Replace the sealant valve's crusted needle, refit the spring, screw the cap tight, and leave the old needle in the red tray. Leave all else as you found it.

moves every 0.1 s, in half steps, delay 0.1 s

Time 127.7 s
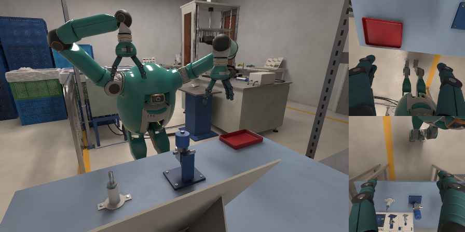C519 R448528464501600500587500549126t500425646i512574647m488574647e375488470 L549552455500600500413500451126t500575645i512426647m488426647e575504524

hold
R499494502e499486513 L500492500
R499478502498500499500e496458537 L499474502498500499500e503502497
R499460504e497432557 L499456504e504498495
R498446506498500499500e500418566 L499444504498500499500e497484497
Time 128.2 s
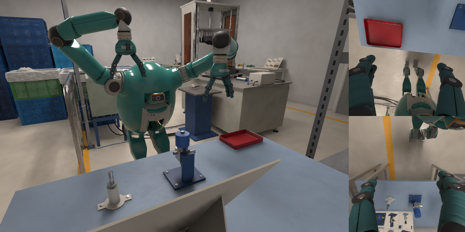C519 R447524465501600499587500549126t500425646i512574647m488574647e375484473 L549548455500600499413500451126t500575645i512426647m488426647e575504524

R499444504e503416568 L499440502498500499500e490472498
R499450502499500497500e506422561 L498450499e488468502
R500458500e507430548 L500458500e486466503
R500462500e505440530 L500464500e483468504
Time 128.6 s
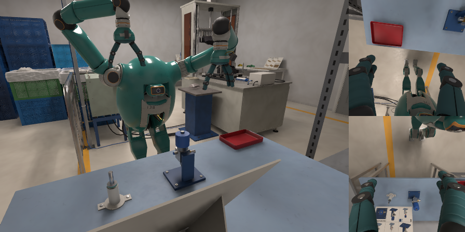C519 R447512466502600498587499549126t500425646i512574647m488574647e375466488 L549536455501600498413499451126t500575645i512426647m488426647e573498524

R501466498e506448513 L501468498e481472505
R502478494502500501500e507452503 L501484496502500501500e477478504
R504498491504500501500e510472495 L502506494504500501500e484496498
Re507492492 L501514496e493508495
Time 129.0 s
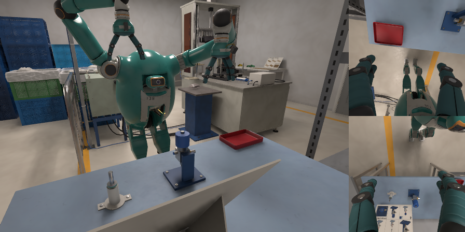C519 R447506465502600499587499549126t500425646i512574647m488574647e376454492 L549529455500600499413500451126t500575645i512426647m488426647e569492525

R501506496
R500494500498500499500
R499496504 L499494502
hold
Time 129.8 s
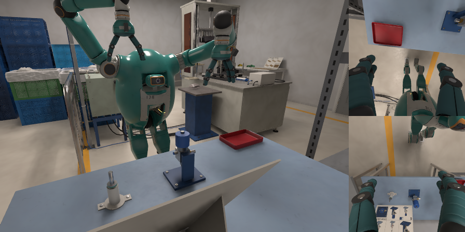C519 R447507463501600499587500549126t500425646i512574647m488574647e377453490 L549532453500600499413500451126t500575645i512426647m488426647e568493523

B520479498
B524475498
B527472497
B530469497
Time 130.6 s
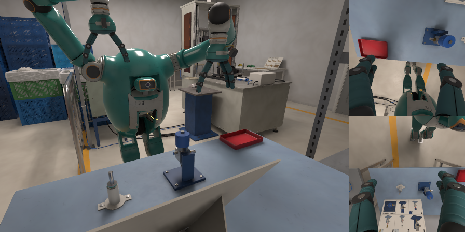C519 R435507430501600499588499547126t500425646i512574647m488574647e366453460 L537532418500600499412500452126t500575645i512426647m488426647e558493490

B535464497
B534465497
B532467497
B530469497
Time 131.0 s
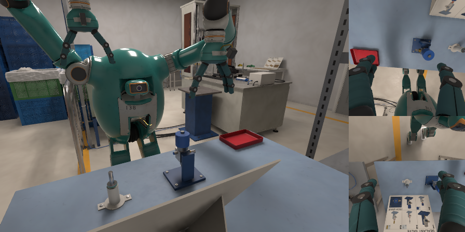C519 R428507409501600499588499547126t500425646i512574647m488574647e359453440 L529532396500600499412500453126t500575645i512426647m488426647e551493468

B527472497
B523476498
B519480498
B515485498
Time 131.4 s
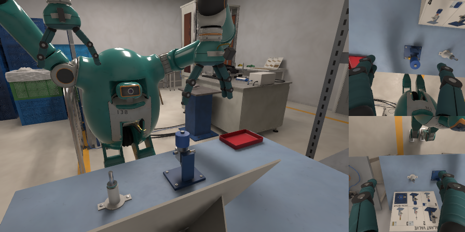C519 R422507393501600500589499546126t500425646i512574647m488574647e353453424 L523532380500600500412500453126t500575645i512426647m488426647e545493451

B510490499
B505495500
hold
hold
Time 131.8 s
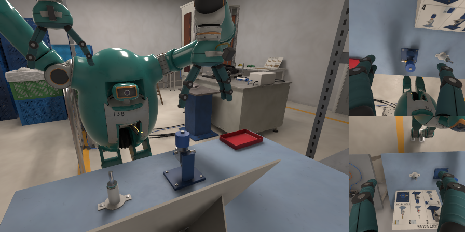C519 R420507388501600500589499546126t500425646i512574647m488574647e351453417 L522532375500600500411500454126t500575645i512426647m488426647e543493444

hold
hold
hold
E507509
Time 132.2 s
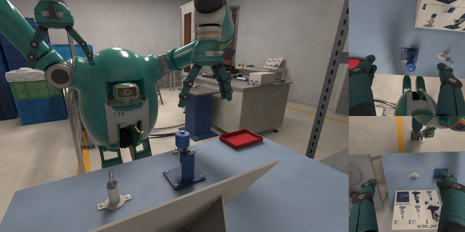C519 R420507388501600499589499546126t500425646i512574647m488574647e351453418 L522532375500600499411500454126t500575645i512426647m488426647e543493444

E524532
E547562
E563583
E565585
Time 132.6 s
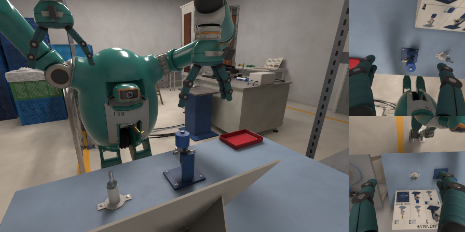C519 R420507388501600499589499546126t500425646i512574647m488574647e351453418 L522532375500600499411500454126t500575645i512426647m488426647e543493444

E549564
hold
hold
hold
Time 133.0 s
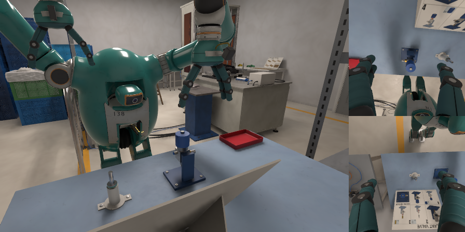C519 R420507388501600499589499546126t500425646i512574647m488574647e351453418 L522532375500600499411500454126t500575645i512426647m488426647e543493444

hold
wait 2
R498502499500500497500t500501500i500499500m500499500 L502500501t500499500i500501500m500501500
R493516489497500490500t500509500i500491500m500491500e470522484 L509504505t500491500i500509500m500509500
R486532479496500479500t500512500i500488500m500488500e439548467 L517508511t500488500i500512500m500512500
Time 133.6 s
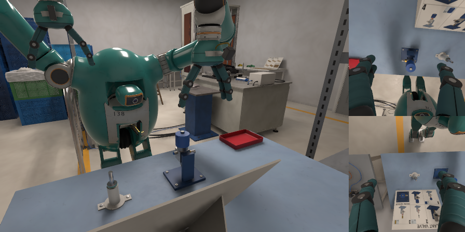C519 R420507388502600499589499546126t500425646i512574647m488574647e350453417 L522532375500600499411500454126t500575645i512426647m488426647e543493444

R479552465493498464500t500511500i500489500m500489500e404582460 L534518522t500489500i500511500m500511500
R473566456490498454500t500508499i500490499m500490499e383618458 L550524530t500491500i500511500m500511500
R475568457490498454500t500507500i500489500m500489500e389640460 L560526534t500493500i500511500m500511500
R477562461491498457500t500506500i500489500m500489500 L563528537502500501500t500494500i500511500m500511500
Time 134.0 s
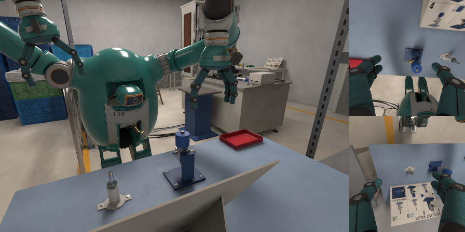C519 R417517381526596495586479547105t500438646i512560647m488560647e332470409 L529535380500600499411500454106t500562646i512440647m488440647e549495449

R480558464489498459500t500506500i500488500m500488500 L566530539t500494500i500511500m500511500
R483560464492496458500t500507500i500489500m500489500e446696478 L567532540t500494500i500511500m500511500
R487558464491498457500t500507500i500490500m500490500 L566530539500502500500t500493500i500511500m500511500
R496558469489498453500t500508500i500495500m500495500 L563530540t500492500i500511500m500511500
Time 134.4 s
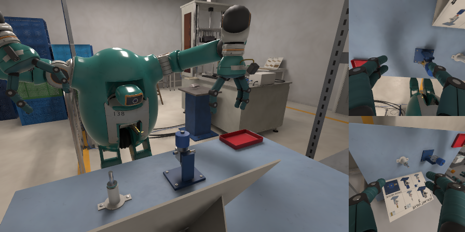C519 R413531373556583490574456550084t500446646i512546647m488546647e315509402 L543542388500600500411500454085t500554646i512453647m488453647e557499460

R510554475492498455500t500509500i500496500m500496500 L556526536t500491500i500512500m500512500
R541548484496498482500t500509500i500498500m500498500 L543520526t500491500i500512500m500512500
R568540495500498510500t500502500i500494500m500494500e523450452 L527512514t500491500i500512500m500512500
R567524502501500518500i500499500m500499500 L513506506t500491500i500506500m500506500
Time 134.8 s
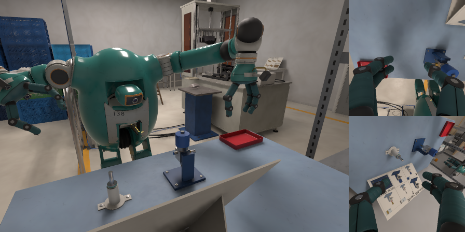C519 R417542367576564488559440554068t500455646i512541647m488541647e313537405 L554547396500600500411500455062t500545646i512466647m488466647e562501469

R552510508502500517500t500503500i500498500m500498500 L504504501t500489500i500505500m500505500
R544502512503500515500t500503500i500502500m500502500e533418455 L499500502t500488500
R543500511502500514500e536442454 Lt500497499i500504499m500504499
R547498509502500514500 Lt500491498i500508498m500508498
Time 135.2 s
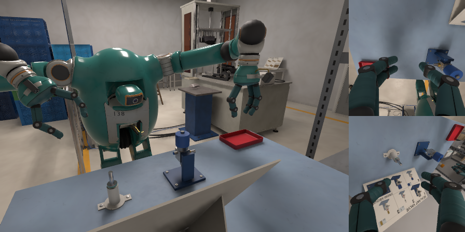C519 R430546369567573489566448554064t500458646i512538647m488538647e320520394 L556548397500600500411500455043t500533646i512473647m488473647e563502470

R555500511503500515500 Lt500497499i500501499m500501499
R563500514502500517500 Lt500491498i500504499m500504499
R570498517501500518500 Lt500500501i500496501m500496501
R587498523501498524500
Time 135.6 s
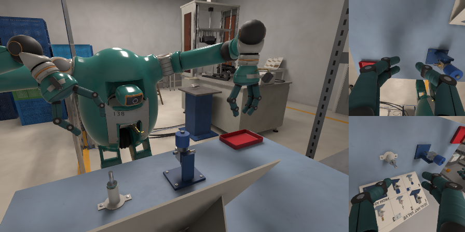C519 R441546372558581491571455554064t500458646i512540647m488540647e336521379 L556548397500600500411500455032t500527645i512477646m488477646e563502470

R601498524503498528500
R607498526503498528500
R607498526503498528500
R606498527503498528500
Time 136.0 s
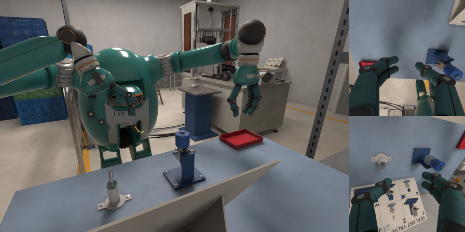C519 R462546378541591493578468554064t500459646i512540647m488540647e370521365 L556548397500600500411500455036t500527646i512475647m488475647e563502470

R607498529505498527500
R609500527505498527500
R609502527505498527500e643460539
R607500526505496527500e633446554
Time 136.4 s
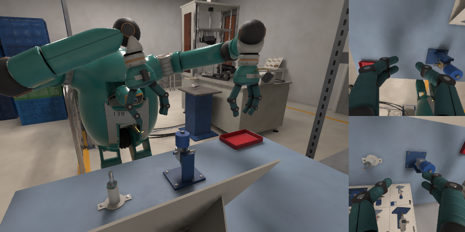C519 R485546384521598497582484555064t500459646i512540647m488540647e405514367 L556548397500600500411500455036t500527646i512474647m488474647e563502470

R598500524504498524500e620440564
R575500518502498517500e591454559 L500500500
R548500510503498510500
R522498505500500503500
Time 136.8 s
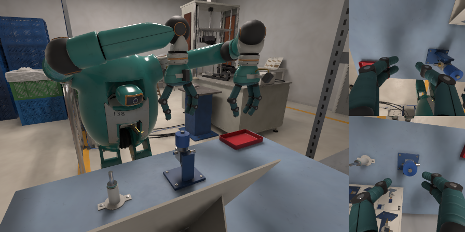C519 R505547390501600500583499556064t500459646i512540647m488540647e431503380 L556548397500600500411500454036t500527646i512474647m488474647e563502470

hold
hold
hold
R498516499500502500500t500501500i500499500m500499500
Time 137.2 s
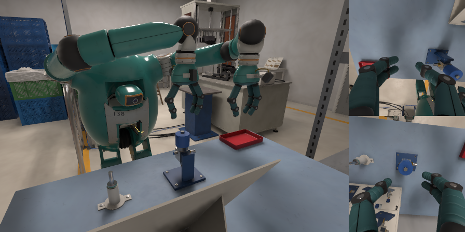C519 R508547391500600500583500556064t500459646i512540647m488540647e435502383 L556548397500600500411500455036t500527646i512474647m488474647e563502470

R496534502500504500500t500505499i500496499m500496499
R495550503500506500500t500502500i500498500m500498500
R495560503500506500500t500504500i500497500m500497500
R495560503500508500500t500499500i500501500m500501500
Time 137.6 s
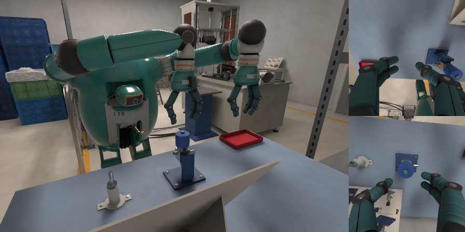C519 R507553391500600499584500554059t500461645i512537646m488537646e434505381 L556548397500600500411500455036t500527646i512474647m488474647e563502470

R496554502501508498500
R499546502501508498500t500499500i500501500m500501500
R500538500500508500500
R500522500
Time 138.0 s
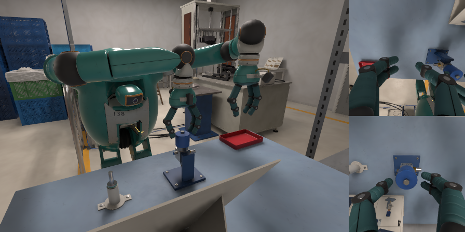C519 R506565391500600500587500549060t500461645i512538646m488538646e432512380 L556548397500600500411500455036t500527646i512474647m488474647e563502470

hold
hold
Rt500504500i500496500m500496500
Rt500505500i500495500m500495500
Rt500505500i500495500m500495500
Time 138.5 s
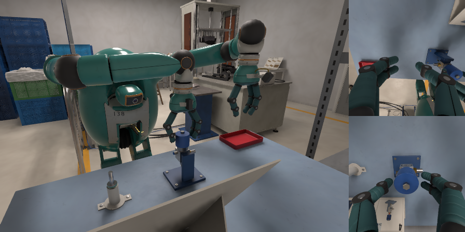C519 R506568391500600500588500547059t500462646i512538647m488538647e432513379 L556548397500600500411500455036t500527646i512474647m488474647e563502470

Rt500505500i500495500m500495500
Rt500505500i500495500m500495500
Rt500505500i500495500m500495500
Rt500500499i500495500m500495500
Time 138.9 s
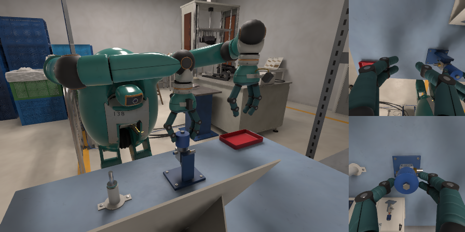C519 R506568391500600500588500547048t500467646i512532647m488532647e432513379 L556548397500600500411500454036t500527646i512474647m488474647e563502470

Rt500499500i500495500m500495500
Ri500499500m500495500
Rt500505499i500498499m500498499
Rt500515497i500492498m500492498
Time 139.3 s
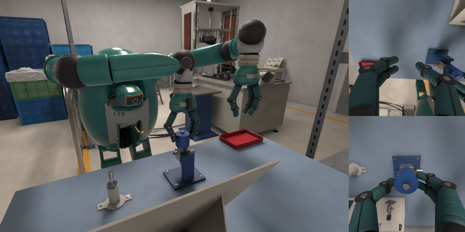C519 R506568391500600500588500547044t500466646i512528647m488527647e432513379 L556548397500600500411500455036t500527646i512474647m488474647e563502470

Rt500523493i500485496m500486496
R500500500500494500500t500524492i500483495m500483495
R502500501500458500500t500524492i500482495m500482495
R502498501500418500500
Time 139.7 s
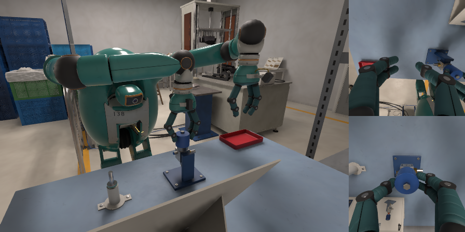C519 R506568391500600500585500552040t500470645i512527646m488526646e432513379 L556548397500600500411500455036t500527646i512474647m488474647e563502470

R502498501500398500500
R502498501500394500500
R500498500500394500500
R500498500500396500500
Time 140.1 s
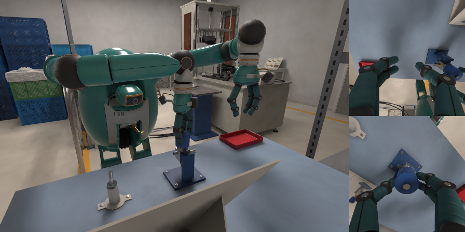C519 R506568391500600500527500596039t500470645i512527646m488526646e432513379 L556548397500600500411500455036t500527646i512474647m488474647e563502470

R500498500500396500500
R500498500500396500500
R500498500500396500500
R500498500500396500500
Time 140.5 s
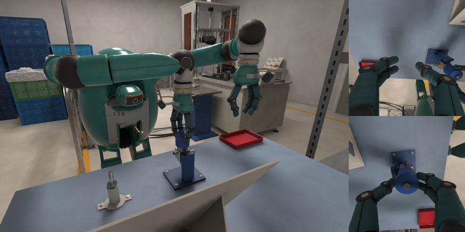C519 R506568391500600500452500588039t500470645i512527646m488526646e432514379 L556548397500600500411500455036t500527646i512474647m488474647e563502470

R500498500500396500500
R501498498500396500500
R501498498500398500500
R500498500500396500500
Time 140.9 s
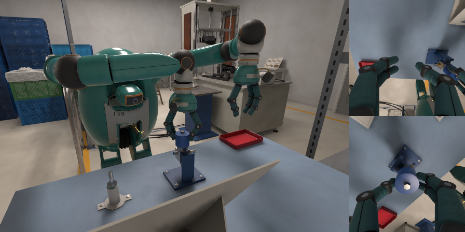C519 R506568391500600500404500528039t500471645i512527646m488527647e432514379 L556548397500600500411500454036t500527646i512474647m488474647e563502470

R501498498500396500500
R501498498501396498500
R501498498501396498500
R501498498501396498500
